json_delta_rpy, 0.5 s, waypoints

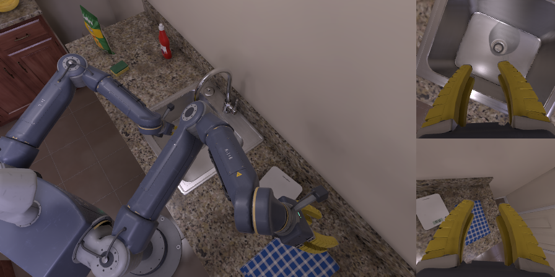R 332 -681 1378, 29 -72 -63, -74 -59 34, 49. L 566 -40 1013, 45 1 -89, 5 -100 1, 52. Camera 138 -477 2006, 41 23 -88, 47 -88 -1

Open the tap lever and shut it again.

{"right": {"position": {"x": 75.4, "y": 33.4, "z": 42.9}, "rotation": {"roll": -34.5, "pitch": 24.4, "yaw": -21.4}}, "left": {"position": {"x": -17.9, "y": 97.6, "z": 54.8}, "rotation": {"roll": 0.3, "pitch": -0.3, "yaw": -5.7}, "grip": 0.46}}
